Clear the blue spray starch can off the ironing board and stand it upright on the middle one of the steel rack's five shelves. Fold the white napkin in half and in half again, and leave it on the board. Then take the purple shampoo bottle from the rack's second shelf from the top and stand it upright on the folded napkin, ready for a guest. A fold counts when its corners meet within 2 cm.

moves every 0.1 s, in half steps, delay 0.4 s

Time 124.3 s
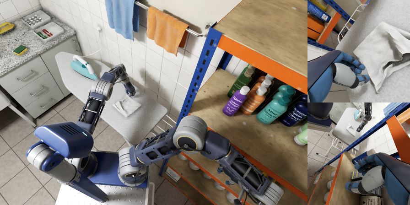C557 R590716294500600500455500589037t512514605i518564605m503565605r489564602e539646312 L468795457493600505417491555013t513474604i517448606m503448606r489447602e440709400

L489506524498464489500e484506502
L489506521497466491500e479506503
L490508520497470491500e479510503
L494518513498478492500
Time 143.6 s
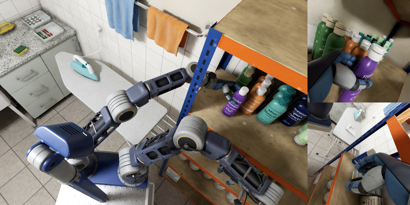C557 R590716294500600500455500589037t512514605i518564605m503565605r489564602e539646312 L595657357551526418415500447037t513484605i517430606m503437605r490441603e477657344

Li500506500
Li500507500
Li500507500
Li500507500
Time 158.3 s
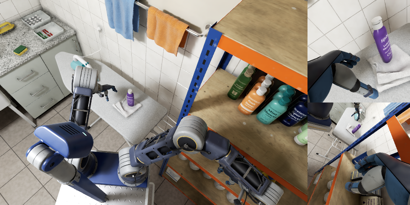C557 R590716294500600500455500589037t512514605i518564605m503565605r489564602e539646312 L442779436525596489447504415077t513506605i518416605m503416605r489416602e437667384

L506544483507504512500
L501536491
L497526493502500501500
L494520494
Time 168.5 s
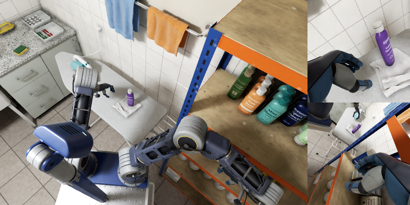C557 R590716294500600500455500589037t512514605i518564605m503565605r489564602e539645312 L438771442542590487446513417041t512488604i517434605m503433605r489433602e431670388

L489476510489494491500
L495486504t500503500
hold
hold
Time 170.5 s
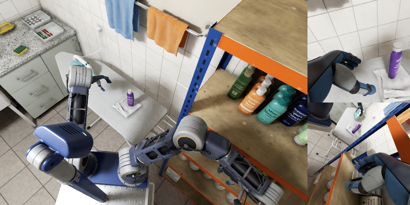C557 R590716294500600500455500589037t512514605i518564605m503565605r489564602e539646312 L433760447556580477456505410061t513498605i517424606m503424605r489424602e426669388

done
